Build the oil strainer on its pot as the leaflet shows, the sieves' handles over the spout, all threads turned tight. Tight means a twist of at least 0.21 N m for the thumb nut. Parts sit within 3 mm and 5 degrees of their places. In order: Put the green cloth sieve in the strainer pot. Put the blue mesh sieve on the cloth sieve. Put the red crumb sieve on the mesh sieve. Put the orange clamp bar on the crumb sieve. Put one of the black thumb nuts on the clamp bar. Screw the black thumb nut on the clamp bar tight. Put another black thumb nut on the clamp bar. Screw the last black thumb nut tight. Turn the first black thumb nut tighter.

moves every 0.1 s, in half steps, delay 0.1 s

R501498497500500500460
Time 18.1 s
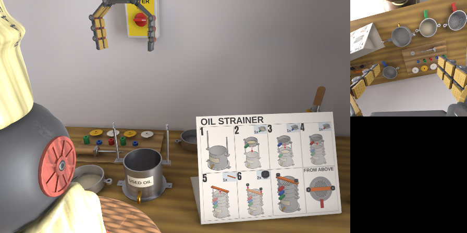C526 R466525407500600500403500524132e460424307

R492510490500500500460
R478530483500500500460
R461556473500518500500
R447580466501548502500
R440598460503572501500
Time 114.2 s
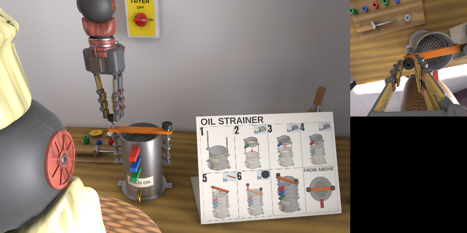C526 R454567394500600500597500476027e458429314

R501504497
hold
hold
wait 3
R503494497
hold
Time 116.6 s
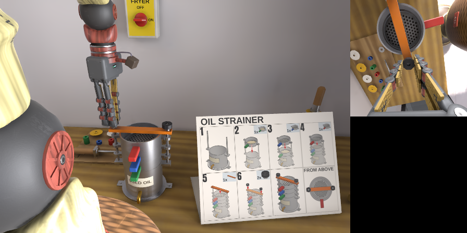C526 R455571393500600500472500404027e458430317

R504498498502624499500
R505498496502624499500
R505498496502624499500
R505498496501624497500
R503498497499624498500
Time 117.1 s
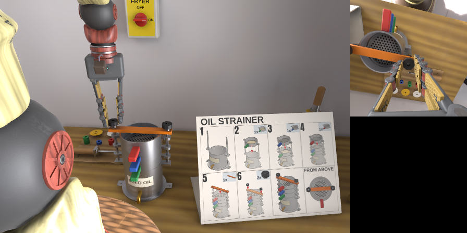C526 R454571393499600500400499492027e458430316

R503498497500624500500
R503498497501624497500
R503498497501624497500
R503498497500624500500
R503498497500624500500
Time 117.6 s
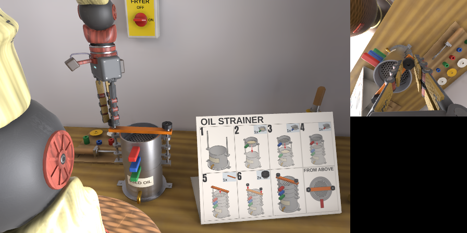C526 R454571393500600500449500586027e458430316

R503498497499624498500
R503498497499622498500
R503498497500622500500
R503498497500624500500
R503498497499624498500
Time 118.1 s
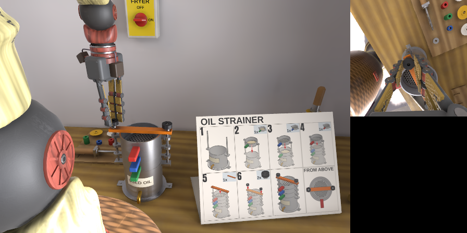C526 R454571394500600500544500590027e458430316

R503498497499616498500
R503498497499574498500
R503498497500530500500
hold
hold
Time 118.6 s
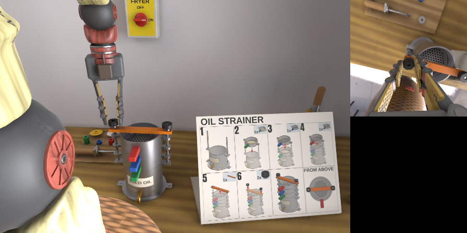C526 R454571394500600500597500524027e458430317

R501498497499498498510
R501498497500496500500
R503498497500492500500
R503498497500482500500
R501496497500442500500
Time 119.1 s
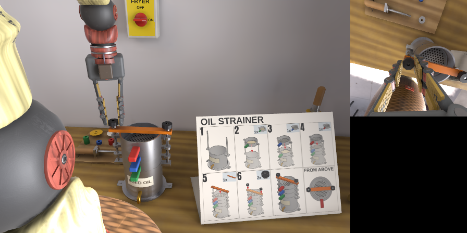C526 R455571394500600500597500525032e458430317

R498496496500402500500
R500496496500380500500
R503498497500376500500
R503498497500374500500
R503498497500376500500
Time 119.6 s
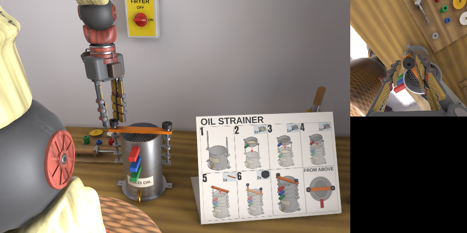C526 R454571393500600500548500588037e458430317

R501496497500376500500
R504496498500376500500
R504498498498374501500
R503498497498376501500
R501498497500376500500
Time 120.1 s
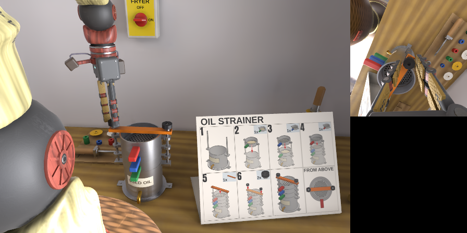C526 R455571393500600500442500582037e458430317

R501496497501376502500
R501496497500374500500
R502496499500374500500
R502498499500376500500
R502498499498376501500
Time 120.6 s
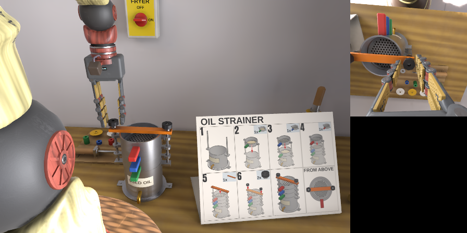C526 R455571393500600500401500484037e458430316

R501498497500376500500
R501496497500376500500
R501496497500376500500
R501496497500376500500
R501498497500374500500
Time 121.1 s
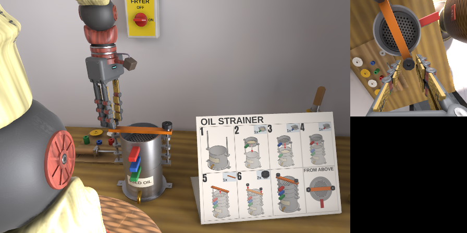C526 R455571393500600500470500405037e458430317

R501498497500374500500
R501498497500376500500
R501498497500376500500
R501496497500376500500
R501496497500384500500
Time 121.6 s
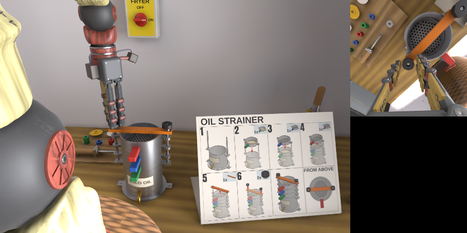C526 R455571393500600500565500424037e458430317

R501496497500424500500
hold
hold
hold
R504498498500502500484
hold
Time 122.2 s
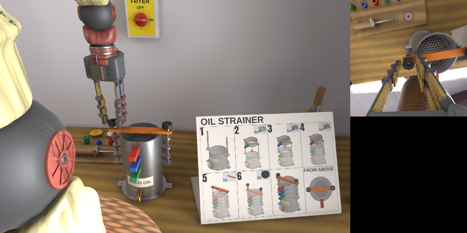C526 R455571393501600500598499480037e457430317

R501496497501508502500
R501496497501520502500
R501496497500558500500
R501498497500596500500
R504498498500620500500
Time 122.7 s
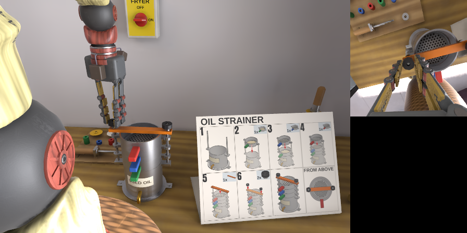C526 R454571393500600500592500462028e458430317

R506498498500624500500
R505498496500626500492
R505498496499626498500
R503498497499626498500
R503498497499624498500
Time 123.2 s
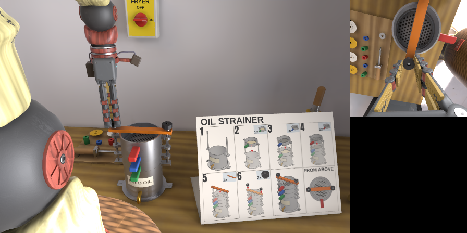C526 R454571394500600500509500400027e458430317

R503498497500624500500
R503498497500626500504
R503498497500626500500
R503498497500626500500
R503498497500624500500
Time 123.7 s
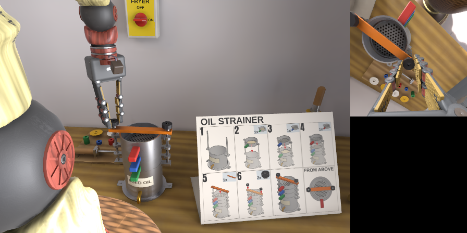C526 R455572394500600500414500448027e458430317

R503498497499624498500
R503498497499626498500
R503498497502626499500
R503498497502624499500
R503498497502624499500
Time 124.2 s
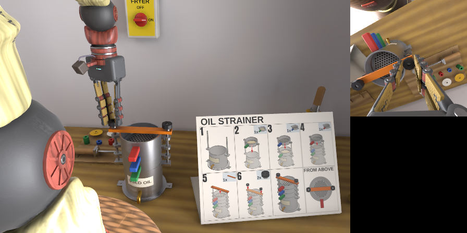C526 R455572393500600499411500545027e458430317

R504498498500624500500
R504498498500626500500
R504498498499626498500
R504498498499624498500
R504498498501624497500
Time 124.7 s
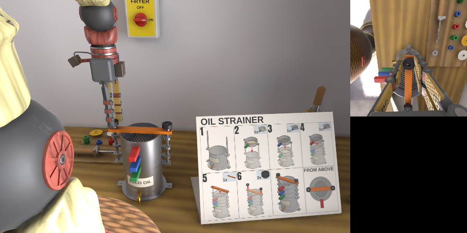C526 R454572393499600500501500600027e458430317

R504498498501624497500
R504498498500626500500
R504498498502618499500
R504498498501576497500
hold
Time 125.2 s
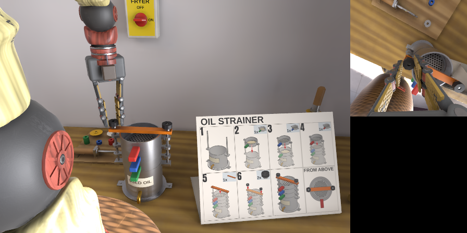C526 R454572393499600500594501535027e458430317

hold
R506498498500500500500
hold
hold
R501496497500500500500
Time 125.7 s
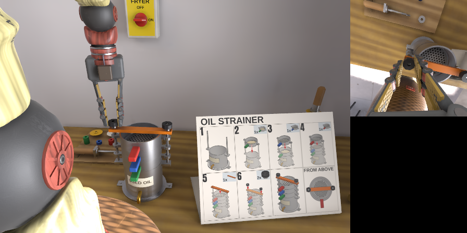C526 R454572393499600500598501522027e458430317

hold
hold
hold
R501496497500500500500
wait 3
R501496497500500500510
R503496497500496500500
R506498498502494499500
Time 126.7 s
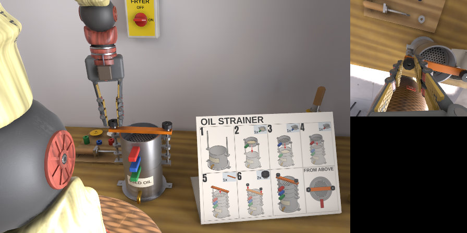C526 R454572393500600499598501521027e458430317

R506498498502490499500
R503496497500482500500
R501496497500442500500
R501498497500402500500
R501498497500380500500
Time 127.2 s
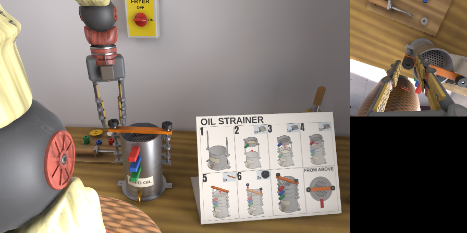C526 R455572393500600500591500541037e458430317

R501496497500376500500
R501496497500376500500
R501496497500376500500
R501498497500376500500
R502498499500374500500
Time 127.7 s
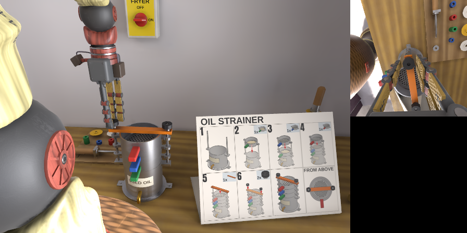C526 R455572393500600500517500599037e458430317

R503498497498374501500
R503496497498376501500
R501496497500376500500
R501496497500376500500
R501498497500376500500
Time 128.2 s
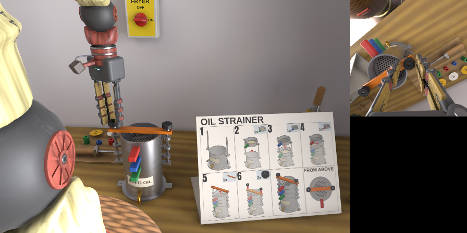C526 R455572393500600500413500549037e458430317

R502498499500376500500
R502498499500374500500
R501496497500374500500
R501496497500376500500
R503496497500376500500
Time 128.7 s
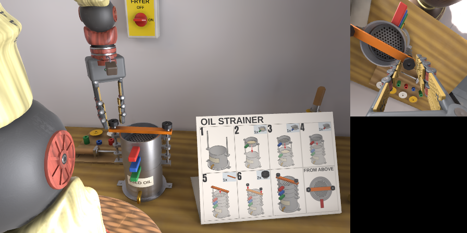C526 R455572394500600500412500453037e458430317

R503496497500376500500
R501498497500376500500
R501498497500376500500
R501498497498374501500
R501496497500374500500
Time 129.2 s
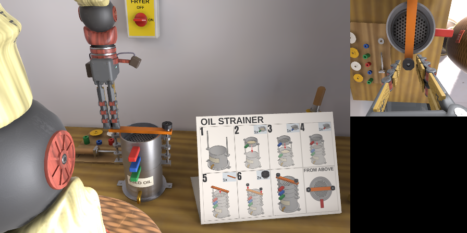C526 R455572393500600500514500401037e458430317

R501496497500376500500
R501496497500376500500
R501496497500384500500
R501498497500424500500
hold
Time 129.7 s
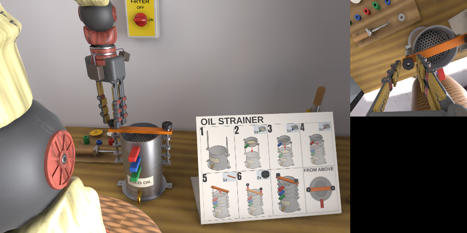C526 R455572393500600500591500459037e457430317

hold
hold
R504496498500502500484
hold
R501496497500506500500
R501498497501520502500
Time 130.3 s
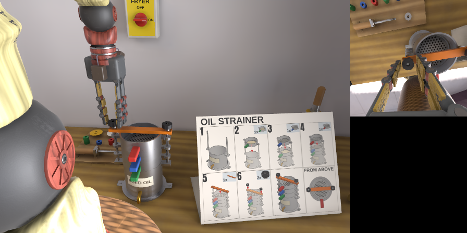C526 R455572393500600500598499480037e458430317

R501498497501558502500
R501498497500598500500
R501496497500620500500
R505496496500624500500
R505496496500624500500
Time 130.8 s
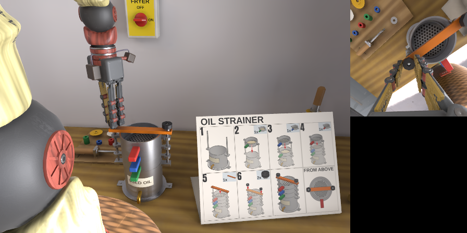C526 R454572394500600500569500427028e458430317

R503496497499624498493
R503496497499626498500
R503496497499626498500
R503496497500624500500
R503496497500624500504
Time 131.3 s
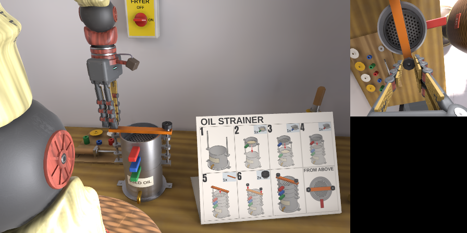C526 R455572394500600500465500406027e458430317

R503496497500626500500
R503496497500626500500
R503496497500624500500
R501496497502624499500
R501496497501624497500
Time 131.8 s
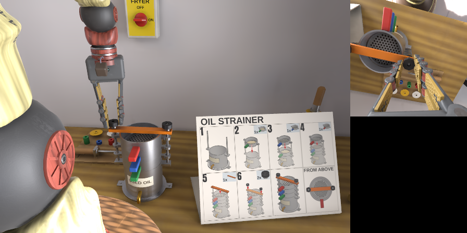C526 R455572393500600500400500490027e458430317

R501496497500624500500
R501496497500626500500
R502496499500626500500
R502496499502626499500
R504496498502624499500
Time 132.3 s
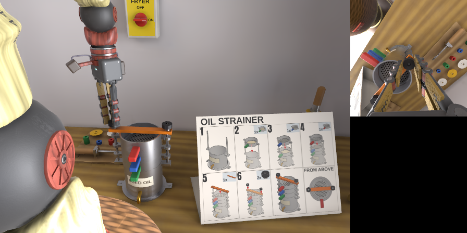C526 R455572393500600500448500585027e458430317

R504496498502624499500
R504496498500624500500
R504496498502626499500
R504496498502626499500
R504496498502624499500
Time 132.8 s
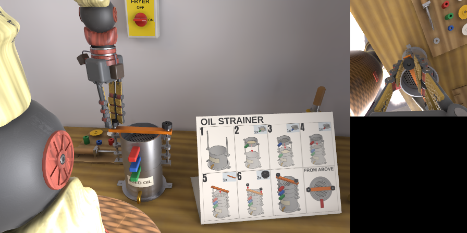C526 R454572393500600500553500585027e458430317

R504496498501616497500
R504496498499576498500
hold
hold
R506496498502500499500
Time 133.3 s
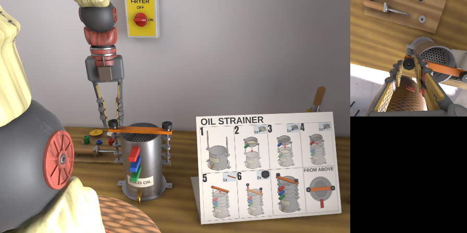C526 R454572393500600499597501523027e458430318

hold
hold
R501496497500500500500
hold
hold
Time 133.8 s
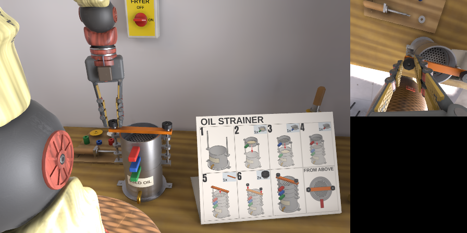C526 R454572393500600500598501522027e458430317

hold
R501496497500500500500
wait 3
R501496497500500500510
R503496497500498500500
R506496498500494500500
R506496498500490500500
